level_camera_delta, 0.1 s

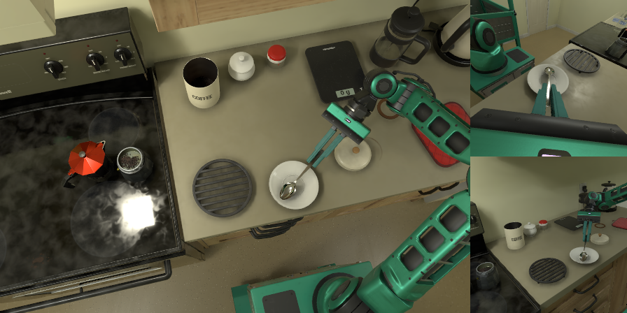R 230 958 309, -55 59 -59, -73 0 68, 10. Camera 1023, 0 95 32, 100 0 0

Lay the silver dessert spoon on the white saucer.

R502514502500500500490
